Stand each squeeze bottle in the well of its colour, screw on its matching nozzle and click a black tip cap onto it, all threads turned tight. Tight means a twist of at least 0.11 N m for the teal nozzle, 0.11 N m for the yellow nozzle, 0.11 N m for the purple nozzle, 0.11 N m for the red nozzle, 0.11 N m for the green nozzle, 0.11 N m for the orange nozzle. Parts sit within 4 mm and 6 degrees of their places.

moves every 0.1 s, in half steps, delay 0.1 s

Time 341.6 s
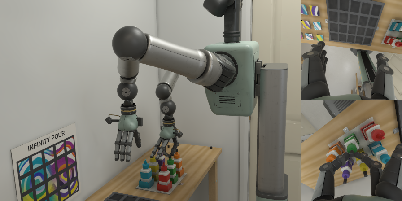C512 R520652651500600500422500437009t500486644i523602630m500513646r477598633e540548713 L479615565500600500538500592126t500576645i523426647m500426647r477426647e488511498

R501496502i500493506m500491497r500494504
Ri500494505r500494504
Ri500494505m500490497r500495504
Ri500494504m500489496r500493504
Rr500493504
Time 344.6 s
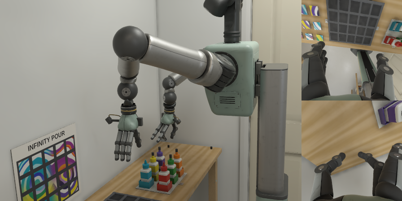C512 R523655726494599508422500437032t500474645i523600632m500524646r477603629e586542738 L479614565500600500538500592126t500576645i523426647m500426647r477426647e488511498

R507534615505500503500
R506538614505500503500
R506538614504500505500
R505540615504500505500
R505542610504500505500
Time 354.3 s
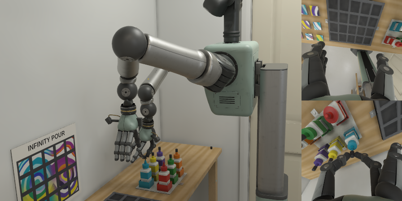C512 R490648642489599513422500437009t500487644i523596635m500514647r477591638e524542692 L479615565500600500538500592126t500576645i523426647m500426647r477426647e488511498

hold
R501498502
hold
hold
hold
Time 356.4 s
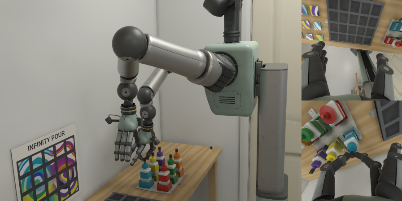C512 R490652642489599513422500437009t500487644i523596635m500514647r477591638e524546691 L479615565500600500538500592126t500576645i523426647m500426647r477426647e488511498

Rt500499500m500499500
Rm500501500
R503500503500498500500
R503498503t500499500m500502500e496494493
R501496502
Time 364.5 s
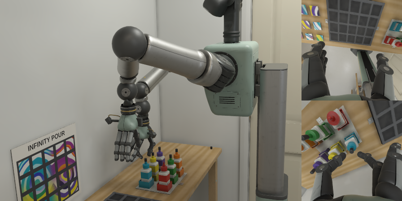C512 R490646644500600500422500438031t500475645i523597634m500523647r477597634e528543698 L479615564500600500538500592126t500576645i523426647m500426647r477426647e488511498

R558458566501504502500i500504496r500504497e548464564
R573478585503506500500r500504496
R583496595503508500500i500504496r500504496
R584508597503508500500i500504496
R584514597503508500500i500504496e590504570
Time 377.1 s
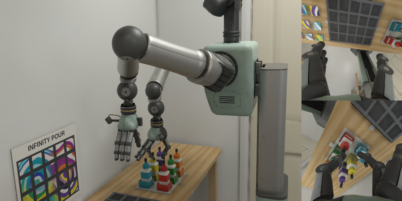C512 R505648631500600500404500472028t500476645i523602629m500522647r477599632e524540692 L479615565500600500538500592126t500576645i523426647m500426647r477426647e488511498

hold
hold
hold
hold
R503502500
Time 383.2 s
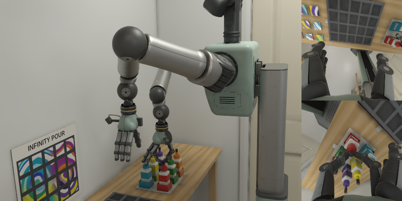C512 R511653632501600500404501472013t500484645i523592637m500514647r477591639e525544694 L479615565500600500538500592126t500576645i523426647m500426647r477426647e488511498

R504488502t500490500i500507495m500510500r500508494
R501474502t500493500i500509494r500509493
R503460500r500508494
R503442500t500498500i500504496r500505496
R503428503r500503497e507450508
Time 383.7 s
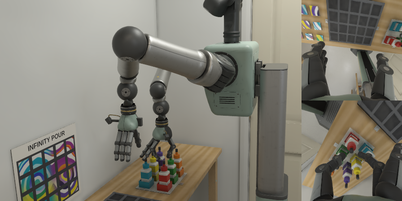C512 R511644632500600500404500472031t500475645i523600632m500524647r477601631e526539695 L479615565500600500538500592126t500576645i523426647m500426647r477426647e488511498

R504424502i500503497e508444509
R503430500e508450506
R501446502i500504496
R501462502r500501499
R504480502500500500500i500504496
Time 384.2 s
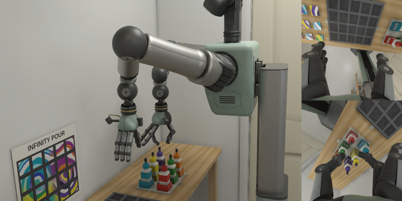C512 R511628632500600500404500472032t500474645i523599633m500524647r477602629e528527697 L479615565500600500538500592126t500576645i523426647m500426647r477426647e488511498

R503492500i500504496
Ri500504496
hold
hold
hold
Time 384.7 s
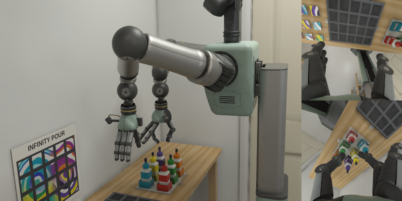C512 R511627632500600500404500472032t500474645i523598633m500524647r477603629e528527697 L479615565500600500538500592126t500576645i523426647m500426647r477426647e488511498

Ri500504496
hold
hold
hold
Ri500504496
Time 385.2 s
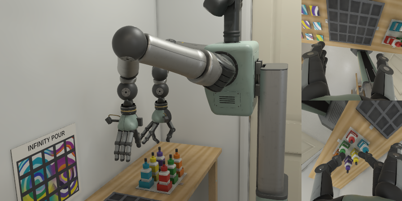C512 R511627632500600500404500472032t500474645i523598633m500524647r477603629e528527697 L479615565500600500538500592126t500576645i523426647m500426647r477426647e488511498

hold
hold
hold
Ri500504496
hold
hold
hold
hold
Ri500504497
hold
hold
Ri500504496
hold
Ri500504497
hold
hold
Ri500501499
done
